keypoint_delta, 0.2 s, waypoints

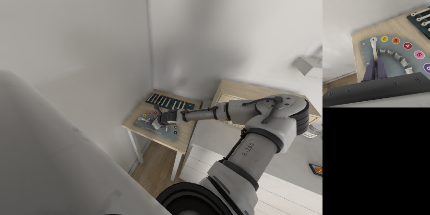R -68 570 448, -59 70 41, 56 -1 83, 9. Camera 1418, 0 70 72, 100 0 0

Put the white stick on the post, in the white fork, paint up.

R500506500505500507495500493
